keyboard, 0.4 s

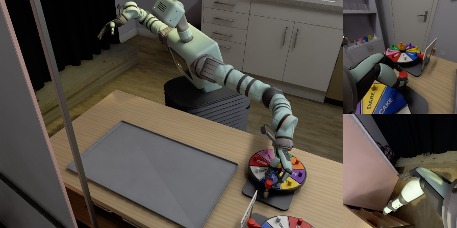R -368 670 1642, -27 42 -87, -84 34 42, 81, tips 13 -10 103, 18 89 104, 3 90 105. L 302 792 701, -59 74 -33, -49 0 87, 8, tips 12 -25 104, 13 -54 105, 5 -38 53. Base. Camera 881, -1 59 81, 100 2 0

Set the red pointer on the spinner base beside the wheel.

L> a1 f3 x8
